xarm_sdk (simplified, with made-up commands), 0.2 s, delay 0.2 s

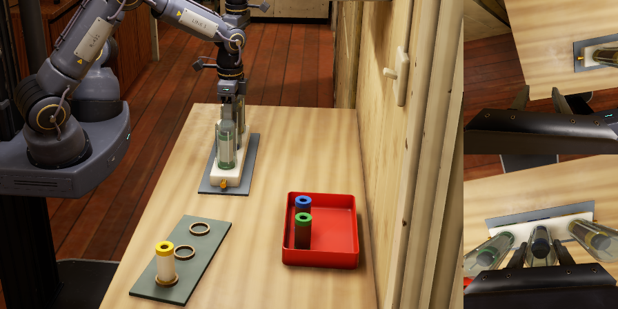R 480 23 131, 0 0 -100, 7 100 0, 54. L 456 351 211, 0 0 -100, -26 -97 0, 46. Base. Camera 700 -1549 839, -12 88 -46, 99 13 -1
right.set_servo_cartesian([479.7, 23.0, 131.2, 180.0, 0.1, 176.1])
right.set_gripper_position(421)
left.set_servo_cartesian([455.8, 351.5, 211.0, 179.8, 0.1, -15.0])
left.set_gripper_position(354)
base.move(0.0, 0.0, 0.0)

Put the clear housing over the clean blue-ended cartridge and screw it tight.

right.set_servo_cartesian([480.5, 22.0, 129.5, 180.1, 0.0, 124.3])
right.set_gripper_position(345)
left.set_servo_cartesian([455.9, 351.2, 211.0, 179.9, 0.1, -15.0])
base.move(0.1, -0.1, 0.0)
